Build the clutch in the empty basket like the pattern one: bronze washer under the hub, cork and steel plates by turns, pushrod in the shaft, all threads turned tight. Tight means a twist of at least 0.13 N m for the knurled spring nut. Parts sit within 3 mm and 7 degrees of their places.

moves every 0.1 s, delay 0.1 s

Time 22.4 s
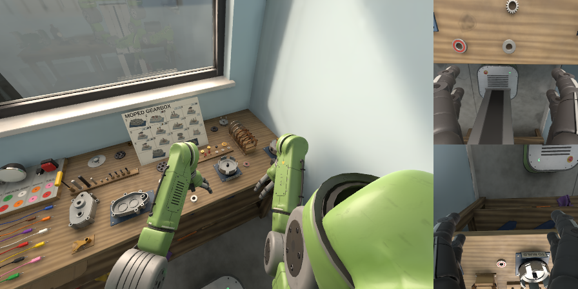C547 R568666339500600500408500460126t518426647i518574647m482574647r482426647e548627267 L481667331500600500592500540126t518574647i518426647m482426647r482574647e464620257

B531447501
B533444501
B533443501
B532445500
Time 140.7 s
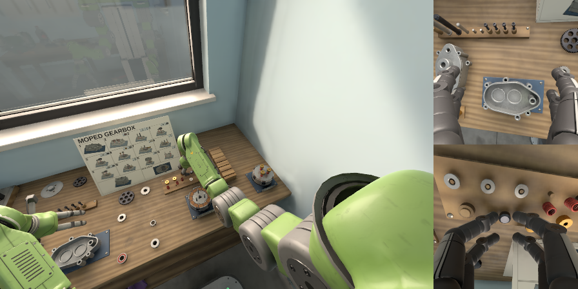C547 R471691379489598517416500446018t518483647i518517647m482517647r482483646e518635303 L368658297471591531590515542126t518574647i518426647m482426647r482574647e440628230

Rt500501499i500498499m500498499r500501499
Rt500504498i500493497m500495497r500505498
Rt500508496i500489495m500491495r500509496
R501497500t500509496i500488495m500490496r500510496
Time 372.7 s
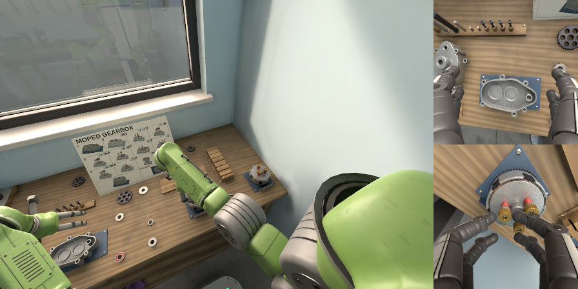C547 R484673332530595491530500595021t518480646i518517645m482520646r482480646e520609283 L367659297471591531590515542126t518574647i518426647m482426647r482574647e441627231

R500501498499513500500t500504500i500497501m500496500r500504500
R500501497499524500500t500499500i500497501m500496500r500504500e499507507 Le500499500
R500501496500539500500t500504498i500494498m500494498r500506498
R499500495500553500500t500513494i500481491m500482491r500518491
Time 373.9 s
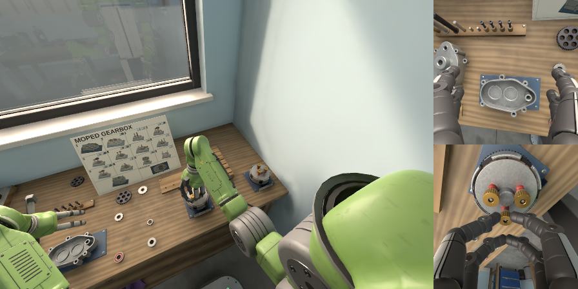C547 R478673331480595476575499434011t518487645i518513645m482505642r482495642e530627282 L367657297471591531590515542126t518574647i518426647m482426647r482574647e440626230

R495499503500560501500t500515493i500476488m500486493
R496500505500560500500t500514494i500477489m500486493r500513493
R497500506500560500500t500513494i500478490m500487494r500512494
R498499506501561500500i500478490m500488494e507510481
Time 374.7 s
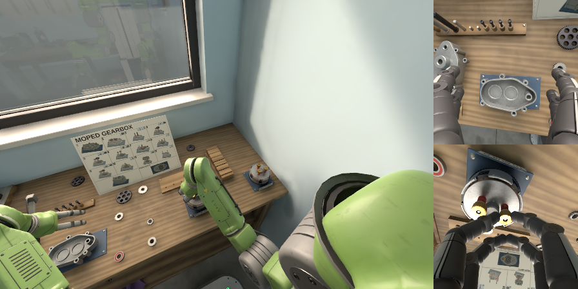C547 R478673336481595524421499439012t519486646i518514646m482506643r482495643e536643268 L367657298471591531590515542126t518574647i518426647m482426647r482574647e440625231

R505500504501561500500t500512495i500480491m500490495r500510495
R506500503501561500500
R506500502501561499500
R506500501501561499500r500509495
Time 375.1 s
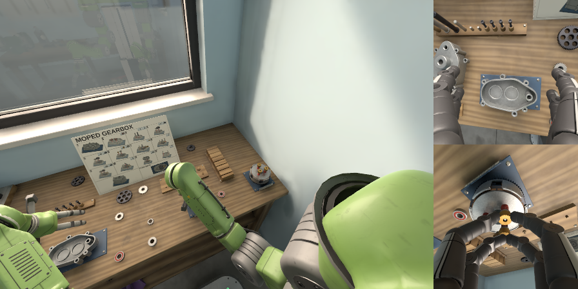C547 R481673337506595530402500522012t519486646i518514646m482506643r482495643e532643270 L367657298471591531590515542126t518574647i518426647m482426647r482574647e441625231

R506500500501561499500
R506500499501560500500
R505500497501561500500
R505499496500559499500t500515494m500489495r500511495
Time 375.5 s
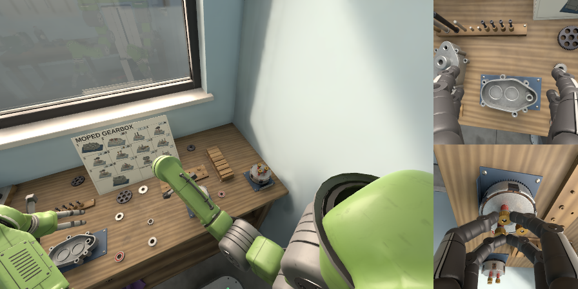C547 R484673335527595514455500589012t519485646i518512645m482506643r482494643e523636277 L368658298471591531590514542126t518574647i518426647m482426647r482574647e441625231

R505499496500549499500
R504499497501537500500
R503499497501521500500
R503499498500508500500
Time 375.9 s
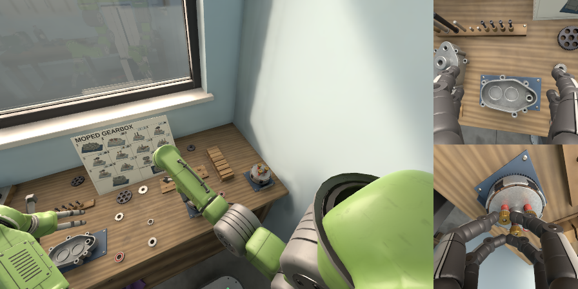C547 R484673333531595494518500598012t519485646i518513645m482506643r482494643e520623282 L368658297471591531590515542126t518574647i518426647m482426647r482574647e442625230

hold
R503500500t499511495i501485493m500492496r500508496
Rt499509496i501488495m500494497r500506497
R503500500500497500500t500503499i500496499m500498499r500502499
R503499501500492500500t501500500i500501500m500501500r500499500
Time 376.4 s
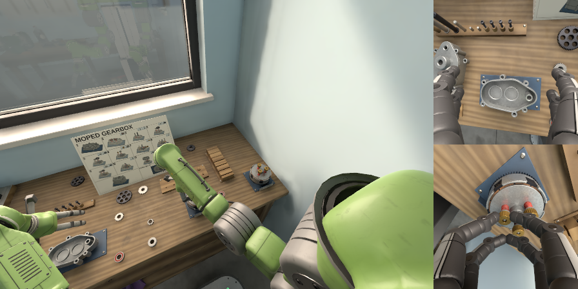C547 R484673333530595493521500598012t518485646i518513645m482506643r482494643e520622283 L368657297471591531590514542126t518574647i518426647m482426647r482574647e441625230

R503498502501479499500t500499500i500501500m500501500r500499500
R502496503501467499500t500499500i500502500m500502500r500499500
R501495504500457500500t500498500i500502500m500502500r500498500e509502486
R500495505500451500500t500498499i500503500m500503500r500497500e506498492 Le499503501
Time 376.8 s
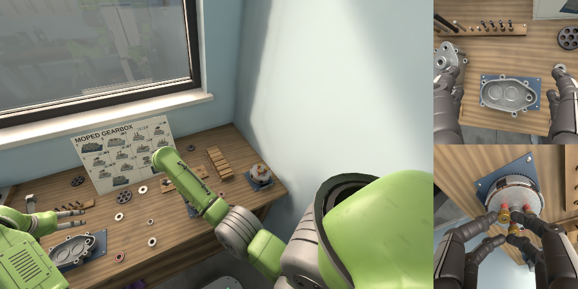C547 R485672334532595502494500600017t519482647i518515646m482508643r482493643e521623280 L368657297471591531590515542126t518574647i518426647m482426647r482574647e441625230

R499497504500448500500t500498499
R498500503500447500500
R497500503500448501500t499500500i500502500m500505501r500495501
R497500502500449500500i500502500m500507502r500493502
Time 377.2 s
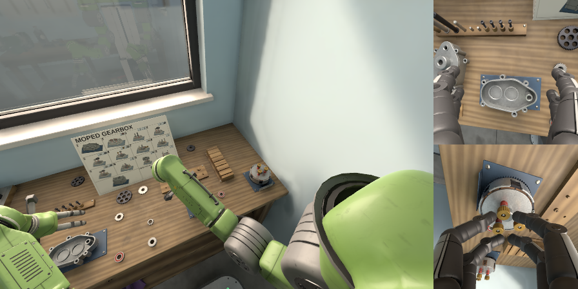C547 R483671336522595522428500569022t519480646i518517646m482510643r482490643e527625273 L367658297471591531590515542126t518574647i518426647m482426647r482574647e441626230

R497499501501449500500t500500501m500507503r500492503
R496499500500448500500t500500501i500502501m500506502r500494502
R496500499500448500500r500496501
R496500498500448500500
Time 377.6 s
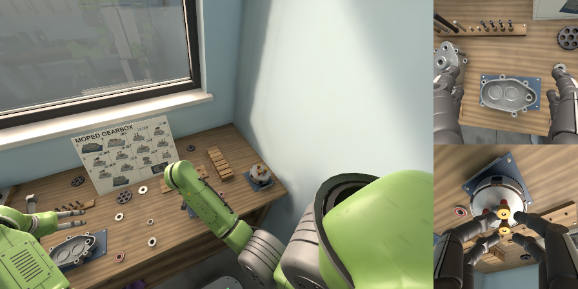C547 R480671337500595531400500501024t519480646i518519646m482518646r482482646e535628267 L367658297471591531590515542126t518574647i518426647m482426647r482574647e441626230

R496502497500448501500
R497503497500450501500
R498503497500457500500
R499503497500468500500
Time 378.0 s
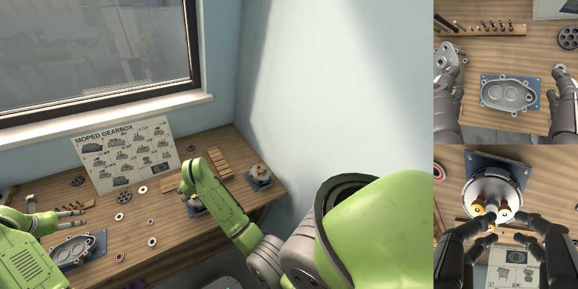C547 R478672336478595523426500432024t518480647i518520647m482520646r482480646e540629264 L367658297471591531590515542126t518574647i518426647m482426647r482574647e441626230

R500502498500482500500
hold
hold
Rt500499500
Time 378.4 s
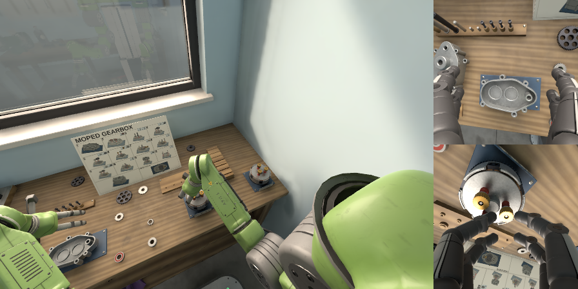C547 R477673335473595515450500413024t518480647i518520647m482520646r482480646e540628265 L367658297471591531590515542126t518574647i518426647m482426647r482574647e441626230

R501499499t500503500i500496500m500498501r500502501
R501499498500501500500t500505500i500494500m500496501r500504501
R502498497500503500500t500505500i500494500m500496500r500505500e502498497
R502499498500512500500i500498500r500503500e502498496
R502499500500523500500t500506497i500491496m500491496r500509496
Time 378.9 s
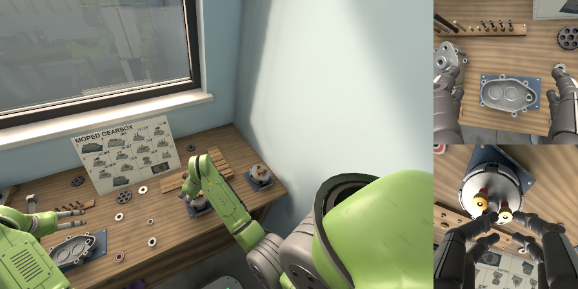C547 R477673335473595516448500414017t518484647i518516647m482517647r482483647e540628265 L367658297471591531590515542126t518574647i518426647m482426647r482574647e441626230

R503499502500537500500t500513494i500481491m500482492r500518492
R505499502500548500500t500518492i500476488m500478490r500522489
R506499501501554500500
R506499500501555500500t500518492i500477489r500514493
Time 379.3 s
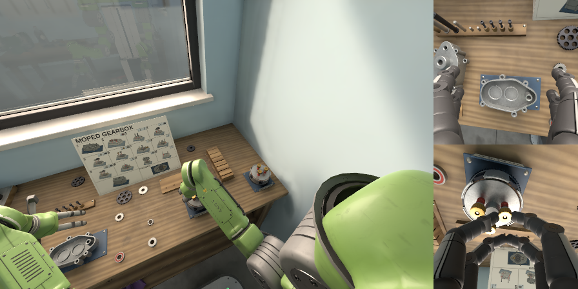C547 R479674336484595527414500449013t518485646i518514646m482506642r482494642e540630264 L367658297471591531590515542126t518574647i518426647m482426647r482574647e441626230

R506499499500555500500t500516493i500477490m500488494r500513494
R506499498499555500500i500478491m500489495r500512495e480493514 Le500501500
R506499497500555500500t501515494i500479491r500511495
R505498496500555500500i500480491m500490495r500510495
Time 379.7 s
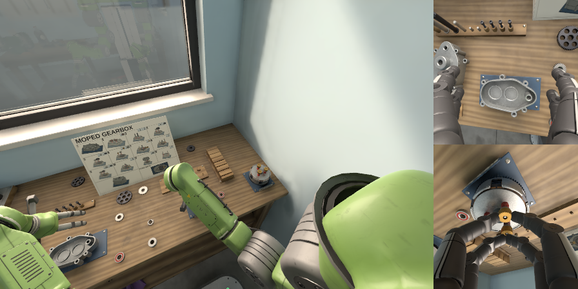C547 R482674337508595530403500526013t518485646i518514646m482506642r482494643e533630267 L367659297471591531590515542126t518574647i518426647m482426647r482574647e441627230

R504499495500555500500t501514495i500481492m500491496r500509496
R503499494499555500500t500513494i500482492m500492496r500508496
R502499494499555501500t500512495i500483493m500493497r500507497
R502499494500554501500i500484493m500494497r500506497
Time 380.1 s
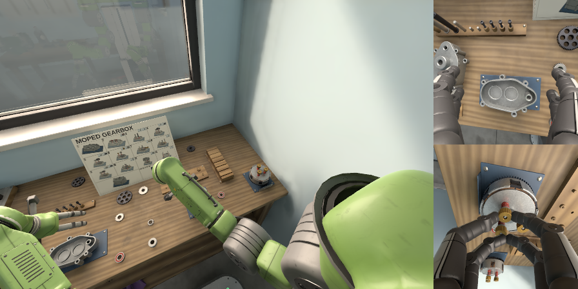C547 R484674335528595516451500587013t518485647i518514646m482506643r482494643e524627275 L367659297471591531590515542126t518574647i518426647m482426647r482574647e441627230

R501498494500545500500t501511496i499485494m500495498r500505498
R501499495500533500500i499486494
R501499497500519500500t501510496i499486494m500495498r500504498
Ri499486495m500496499
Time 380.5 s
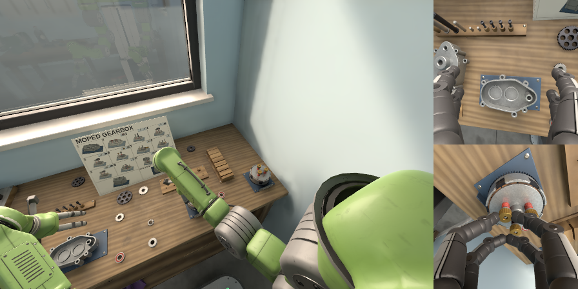C547 R485674332532595496515499599013t518485647i518515646m482506643r482494643e520624281 L368659297471591531590515542126t518574647i518426647m482426647r482574647e441627230

Rt501509496i499487495m500497499r500503499
Ri499487495
Rt500506497i499490497m500498499r500502499
Rt500502499i500497499m500499499r500501499
R501498499500499501500t500499500i500501500m500501500r500500499
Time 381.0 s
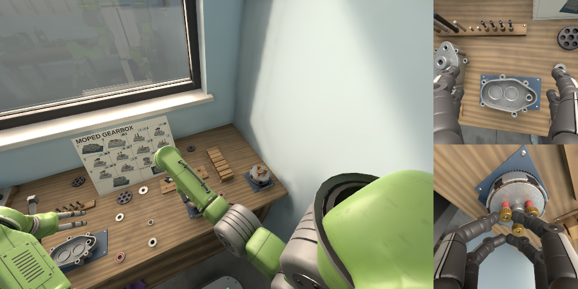C547 R485674332531595494520500598014t518485647i518515647m482507643r482493644e520623282 L368659297471591531590515542126t518574647i518426647m482426647r482574647e441627230

R501497499500496500500t500499500i500501500m500501500r500499500
R502495500500491500500t500498500i500502500m500502500r500498500
R501496502500475500500t500498500m500503500r500497500
R501497503500457500500t500495500i500504500m500507501r500493501e508504487 Le499501501
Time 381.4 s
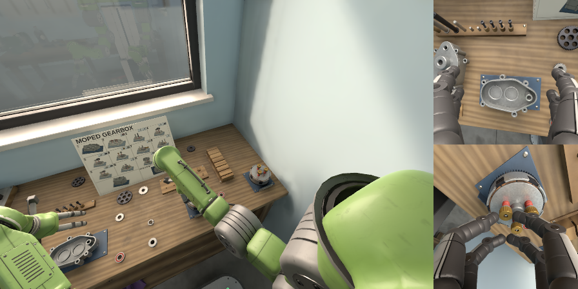C547 R485673333531595497510500599019t518483647i518517647m482508643r482492643e520623281 L368659297471591531590515542126t518574647i518426647m482426647r482574647e441627230

R500499504500447500500t500496500m500509502r500491502
R499499504500444500500m500509503r500491503
R498500504500443500500
R497500504500442500500m500504501r500496501
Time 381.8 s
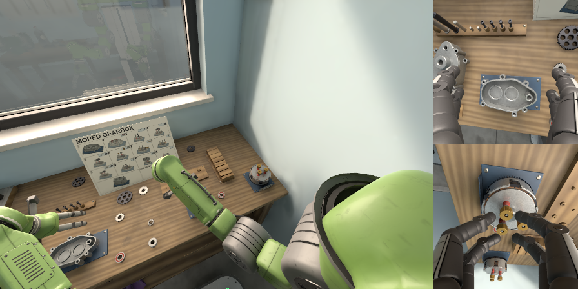C547 R484673336523595522430500571026t518479647i518521647m482518646r482482646e528627273 L367659297471591531590515542126t518574647i518426647m482426647r482574647e441628230

R496500503500442500500
R496499501500442500500
R496499500500442500500
R495500499500442500500r500499500
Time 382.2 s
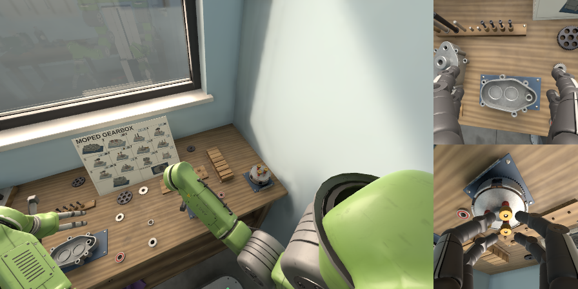C547 R481673337502595531400500504027t518479647i518521647m482520646r482480646e534630267 L367659297471591531590515542126t518574647i518426647m482426647r482574647e441628230

R496500498500443501500
R496499496500443501500
R497499495500442500500t501500500
R498500495500442500500
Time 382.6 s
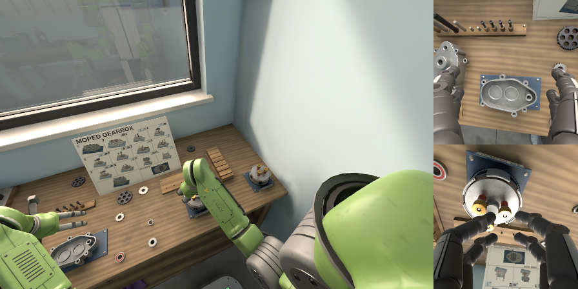C547 R478673335477595522430500429027t518479647i518521647m482521646r482479646e540631264 L367659297471591531590515542126t518574647i518426647m482426647r482574647e441628231

R499500495500442500500
R500499494500442500500
R501499494500442500500e488494523
R502499494500442501500e486493525
